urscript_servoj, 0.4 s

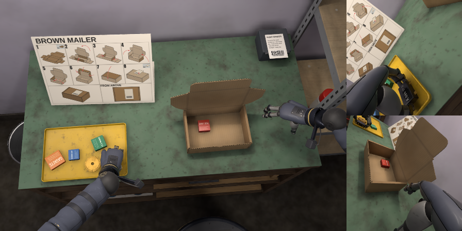R joints 37 54 -33 108 76 -66 -16, 525 -221 122, 6 7 -100, 63 77 9, 96, tips 15 -12 123, 24 105 124, 7 106 125, -10 40 66, -21 39 60. L joints 84 83 -118 120 28 -40 54, 447 390 20, 5 20 -98, -98 21 0, 45, tips 15 -17 124, 24 -78 125, 6 -75 125, -10 -40 65, -21 -39 58. Torso joints 683. Base. Camera 145 201 1266, 36 -3 -93, -8 -100 0
servoj([0.6380, 0.9354, -0.5832, 1.8835, 1.3236, -1.1474, -0.2816]) # right
rq_move(0) # right
set_thumb([0.015, -0.012, 0.123]) # right
set_index([0.024, 0.105, 0.124]) # right
set_middle([0.007, 0.106, 0.125]) # right
set_ring([-0.010, 0.040, 0.066]) # right
set_little([-0.021, 0.039, 0.060]) # right
servoj([1.4723, 1.4516, -2.0646, 2.0874, 0.4892, -0.7011, 0.9370]) # left
rq_move(137) # left
set_thumb([0.015, -0.017, 0.124]) # left
set_index([0.024, -0.078, 0.125]) # left
set_middle([0.006, -0.075, 0.125]) # left
set_ring([-0.010, -0.040, 0.065]) # left
set_little([-0.021, -0.039, 0.058]) # left
set_torso([0.683])
set_base([0.000, 0.000, 0.0000])

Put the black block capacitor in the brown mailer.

servoj([0.6361, 0.9381, -0.5816, 1.8866, 1.3247, -1.1462, -0.2811]) # right
rq_move(1) # right
set_index([0.024, 0.106, 0.124]) # right
set_middle([0.007, 0.107, 0.125]) # right
servoj([1.5269, 1.4986, -2.0246, 2.1384, 0.6073, -0.7561, 0.8249]) # left
rq_move(178) # left
set_thumb([0.016, -0.032, 0.122]) # left
set_index([0.023, -0.071, 0.124]) # left
set_middle([0.006, -0.067, 0.123]) # left
set_ring([-0.010, -0.040, 0.061]) # left
set_little([-0.021, -0.040, 0.055]) # left
set_base([0.000, 0.000, -0.0001])
